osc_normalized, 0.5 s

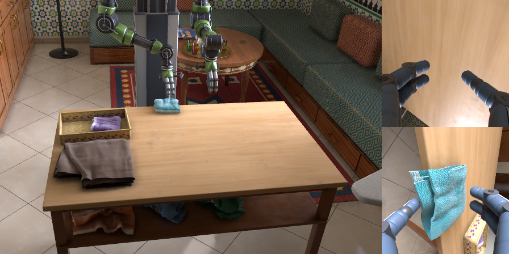R 289 26 45, 79 -1 -62, 62 -1 79, 73, tips 0 -46 146, 12 44 147, -12 44 147. L 429 212 142, 50 -1 -87, -87 1 -50, 47, tips 0 33 146, 12 -31 147, -12 -32 147. Base. Camera 2204 -292 1036, -83 19 -52, 19 98 5

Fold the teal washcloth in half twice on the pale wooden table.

[-0.099, 0.001, 0.034, 0.000, 0.000, 0.000, -0.19, 0.000, 0.000, 0.000, 0.000, 0.000, 0.000, 0.000, 0.000, 0.000, 0.000, 0.000, 0.000, 0.000, 0.000, 0.000, 0.25, 0.000, 0.000, 0.000, 0.000, 0.000, 0.000, 0.000, 0.000, 0.000, 0.000, 0.000, 0.000]
